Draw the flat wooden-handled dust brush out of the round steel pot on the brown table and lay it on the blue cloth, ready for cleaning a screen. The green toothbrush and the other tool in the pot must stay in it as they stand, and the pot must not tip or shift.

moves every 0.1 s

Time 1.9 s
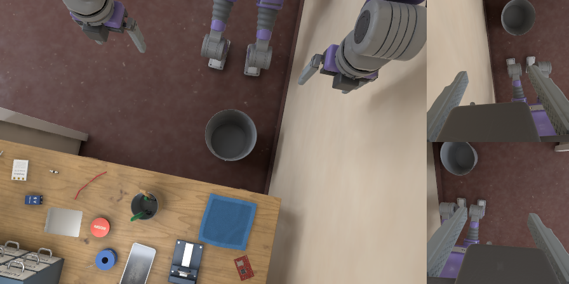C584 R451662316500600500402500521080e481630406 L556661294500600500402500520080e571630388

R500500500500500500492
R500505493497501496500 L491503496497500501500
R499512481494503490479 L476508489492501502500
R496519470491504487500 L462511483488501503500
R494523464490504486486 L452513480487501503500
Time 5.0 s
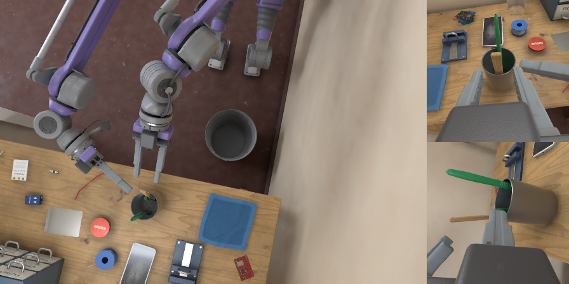C584 R446707236570526433469595504000e453675367 L459693244478557421404500526039e542647371

R512503489 L495512481
R514505487 L495513479
R511503490 L496511483
R508501493 L497508488
R505502495 L498505492
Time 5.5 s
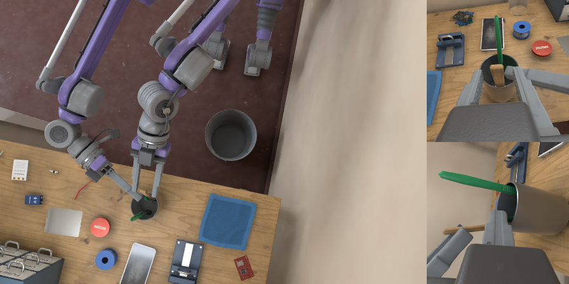C584 R452708231570526434469595504000e455680365 L457699235478557421404500526039e537656365

L499503496
R501500500
hold
L500500500500499500461
hold
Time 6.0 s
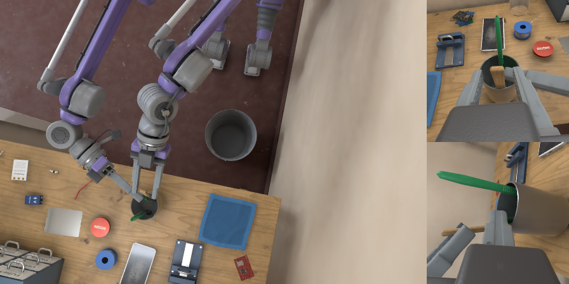C584 R452709231570526433469595504000e455680364 L456700235479557420403500525039e537658364

L499500500500500500500
R500500500
hold
hold
hold
hold
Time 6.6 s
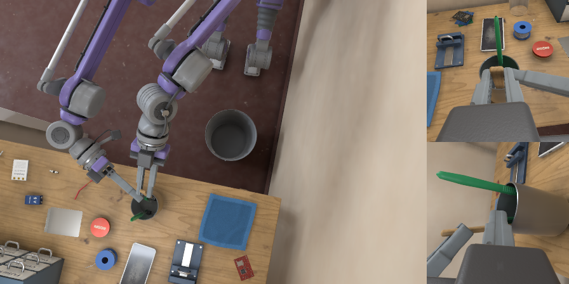C584 R452709231570526433469595504000e455680364 L456700235479557420403500526015e536658364

R500500499 L500498499499508499500
R499500497 L499496499499516497500
R500500497 L499490499499517497500
R500500497 L499484500499515497500
R499500498 L500476503499509498500
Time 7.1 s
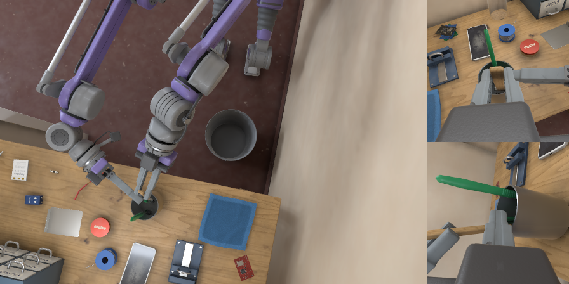C584 R452709229570526434469595504000e455683363 L456694235463557427413505548015e541655364

L502470504
L501467506
L501469506
L502475505
R500499501 L502482504
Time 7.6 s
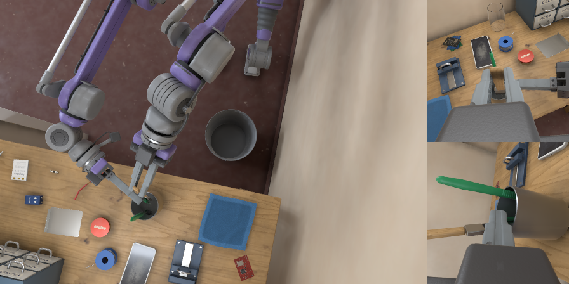C584 R452709229570526433469595504000e455684363 L457679238462557427413505549015e542653365

R501499503 L501490505
R502499505 L501496507
R502499506 L502500507
R502499506 L502500507
L502499507
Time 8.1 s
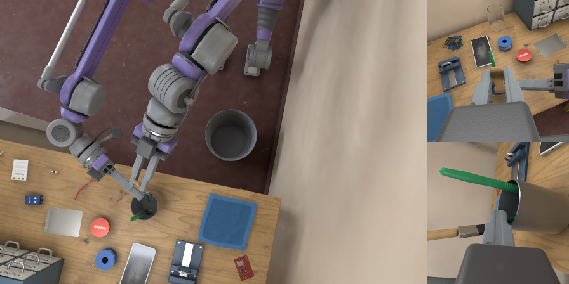C584 R453708232570526433469595504000e456677365 L458677241462557427413505549015e544649368

R500500502 L501497506
L501489504
R500500500 L501483503
L501488502
hold
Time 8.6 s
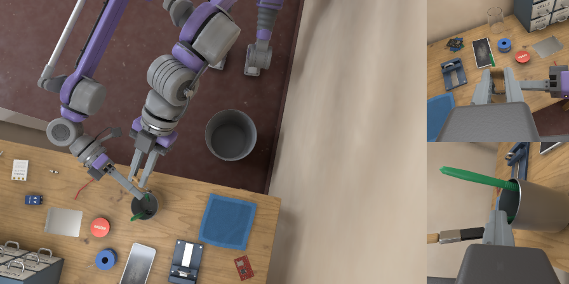C584 R453708232570526433469595504000e456677365 L458672243462557427413505549015e544648370

L500499500
hold
R499500501 L501500500500501499500
R495498505 L506501502500505494500
R489496510 L512502504500509488500
R483492516 L516504505501512485500
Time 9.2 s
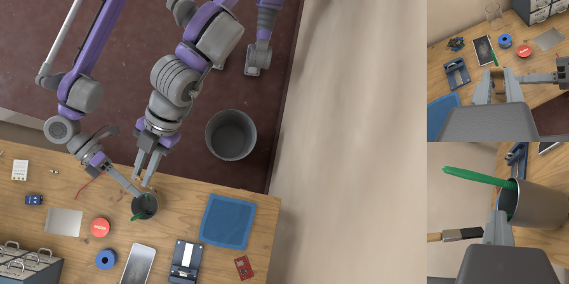C584 R450707234570526433469595504000e455675367 L461672244462560430418513555015e545647370

R478488521 L519506505501512484500
R475484525 L520508504500511484500
R474481526500500500540 L520509504500511484500
R475479524 L519510503500512484500
R479479520500499500540 L519512502500512484500
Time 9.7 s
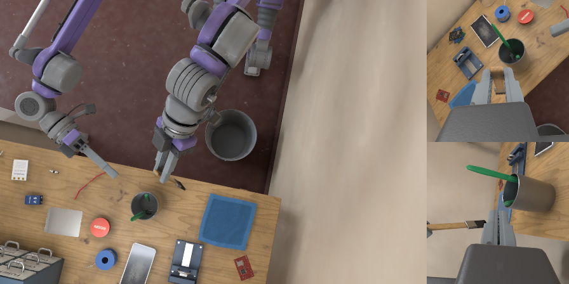C584 R437698247570526433468595504008e452666374 L471676246467571438439534571015e548646369

R485482514500499500540 L518514501500511485500
R489486510500500500540 L517514500500511485500
R494492506500500500540 L516515499500512484500
R498497502500500500529 L516516498500512484500
L515516497500511484500
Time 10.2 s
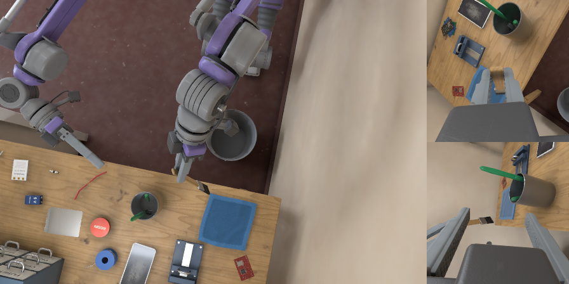C584 R432692252570526434468595504079e450664376 L480684246477580444468548582015e549647368

L515516497500511484500
L514517497500511485500
L513517496500511485500
L513517495500511484500
L512518494501511484500
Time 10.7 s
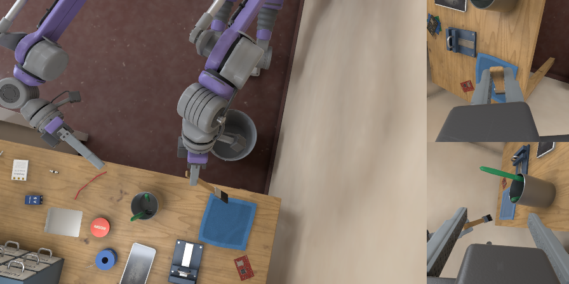C584 R432692252570526434468595504080e450664376 L488694244490585448501552585015e547650364

L511518494501511485500
L511517494500512485500
L511517493500512484500
L510517493500511484500
L509518492500511485500
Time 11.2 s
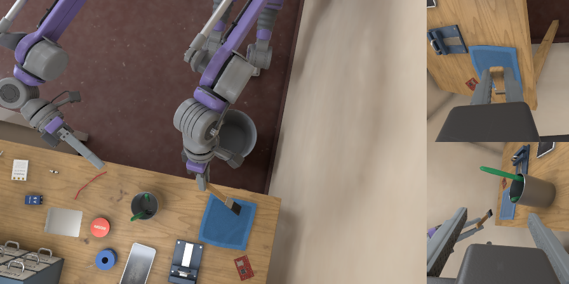C584 R432692252570526434468595504080e450664376 L494703241504586450535546582015e545656360

L509518492500511485500
L509517491500511484500
L508517491500512484500
L507516490499512485500
L507516490499511485500
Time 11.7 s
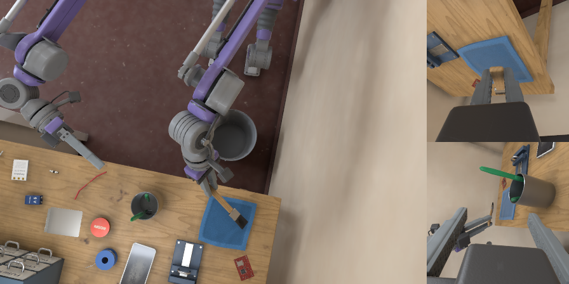C584 R432692252570526434468595504080e450664376 L499713236517583447563532571015e542662357

L506517490500511484500
L506517489500511484500
L505516489500512485500
L505516489500512485500
L504516488500510486500
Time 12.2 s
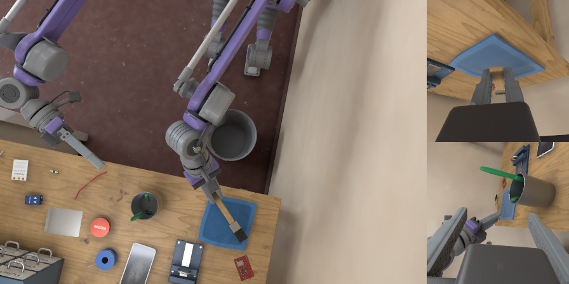C584 R432692252570526434468595504080e450664376 L502722230529577442583510554015e539669354

L503516488500509488500
L501517489500505493500
L499517492
L499514495
L499510497500500500500
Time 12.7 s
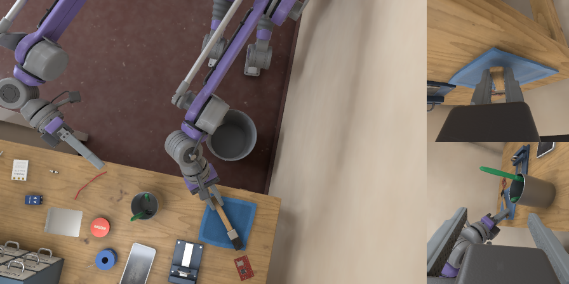C584 R432692252570526434468595504080e450664376 L502731225532573440588500548015e537678350

L500505498
hold
L500500500
hold
L500500500500500500515
hold
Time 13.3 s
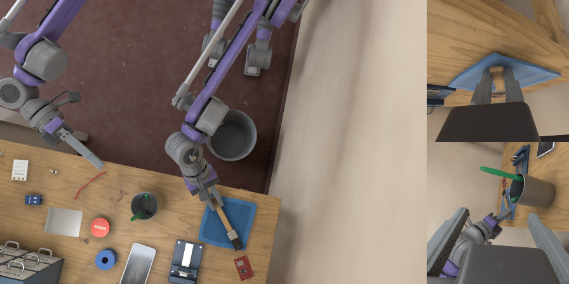C584 R432692252570526434468595504080e450664376 L502732224533573440588500548016e536679350

hold
hold
L500499501500500500504
L500492502
L501482505500500500526
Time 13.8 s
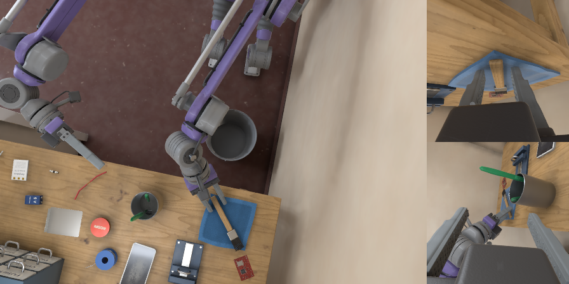C584 R432692252570526434468595504080e450664376 L502730225533573440588500548034e536678350

L502470510
L503462516500500500532
L504461524
L505464529
L505472528
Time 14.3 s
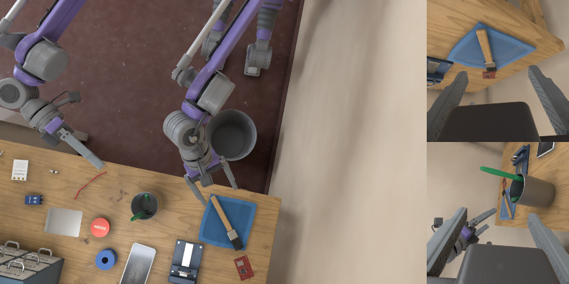C584 R432692252570526434468595504080e450664376 L504712235532573440588500547080e541660359

L504481524
L502491514
hold
L501500500
hold
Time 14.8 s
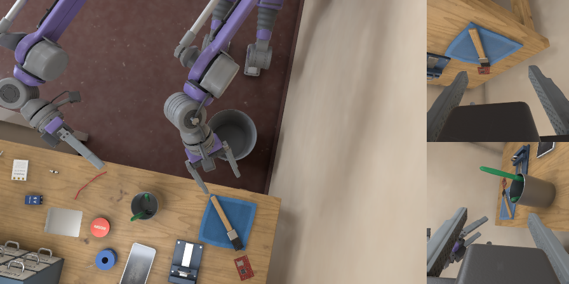C584 R432692252570526434468595504080e450664376 L505707241532573440588500547080e544652364

hold
hold
hold
hold
hold
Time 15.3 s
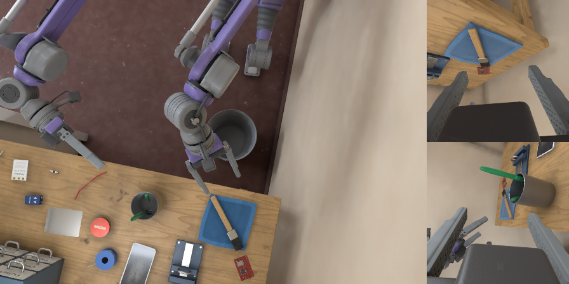C584 R432692252570526434468595504080e450664376 L505707242533573440588500548080e544652364

hold
hold
hold
hold
hold
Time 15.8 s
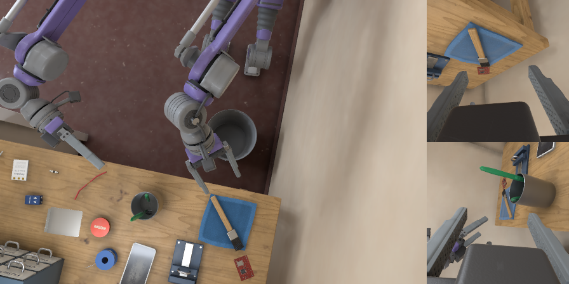C584 R432692252570526434468595504080e450664376 L505707242533573440588500548080e544652364

done
